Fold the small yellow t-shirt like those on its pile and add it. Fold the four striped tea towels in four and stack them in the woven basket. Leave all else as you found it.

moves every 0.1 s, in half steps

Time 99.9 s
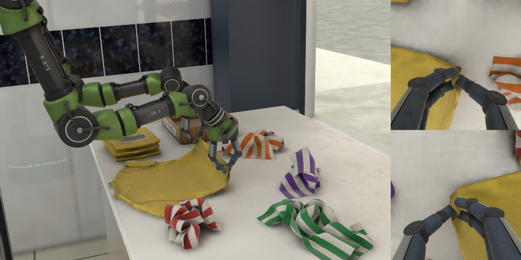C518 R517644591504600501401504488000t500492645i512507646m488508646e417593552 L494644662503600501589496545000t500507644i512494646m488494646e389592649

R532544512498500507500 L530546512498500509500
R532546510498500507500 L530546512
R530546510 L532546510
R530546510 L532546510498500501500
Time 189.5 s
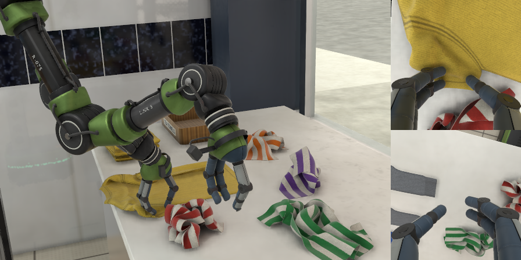C518 R512611468500600500442500582030t500476646i512523647m488523647e431587521 L467658560500600500585500553031t500525646i512476647m488476646e393584612

L499514502
L498498501500500500500
hold
hold
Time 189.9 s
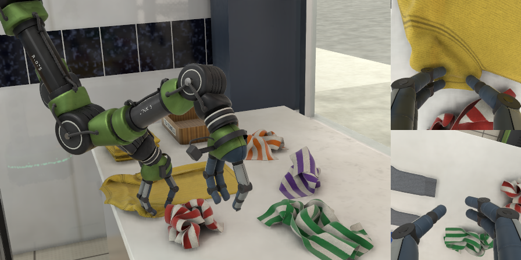C518 R512611468500600500442500582030t500476646i512523647m488523647e431587521 L467658560500600500585500553031t500525646i512476646m488476646e394583612

Li500499501
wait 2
L497500503
hold
L497502503
hold
L497504503
hold
Li500498501
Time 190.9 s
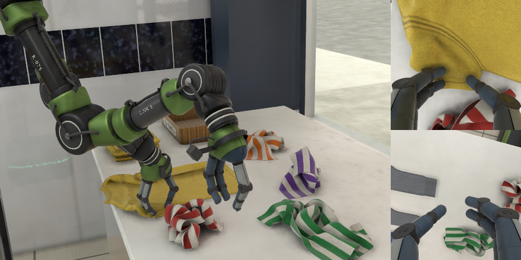C518 R512611468500600500442500582030t500476646i512523647m488523647e431587521 L467658560500600500585500553031t500525646i512477646m488476646e394584612

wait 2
Lt500494499i500504500m500505500
hold
Lt500494500i500505500
Lt500496500i500504500m500505500
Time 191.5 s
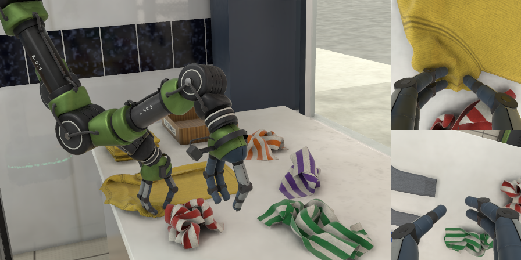C518 R512611468500600500442500582030t500476646i512523647m488523647e431587521 L467658560500600500585500553022t500519645i512480646m488480646e394584612

Lt500496500i500504500m500505500
L498504501t500495500i500504501
Lt500495500m500505500
Lt500495500i500503501m500505500
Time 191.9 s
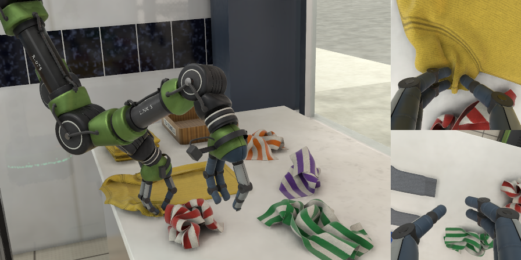C518 R512611468500600500442500582030t500476646i512523647m488523647e431587521 L467659560500600500585500553012t500514645i512485646m488485646e394583612

Lt500495500i500503501m500505500
L499502502t500495500i500503501m500505500
Lt500495500i500503501m500505500
Lt500495500i500503501m500505500
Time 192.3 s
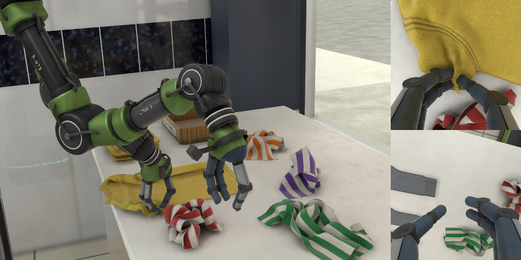C518 R512611468500600500442500582030t500476646i512523647m488523647e431587521 L467659560500600500585500553002t500509646i512489646m488491647e394583612

Lt500495500i500504501m500505500
Lt500494500i500504501m500506500
L497504503t500493499i500504500m500506499
Lt500498499i500502500m500508499
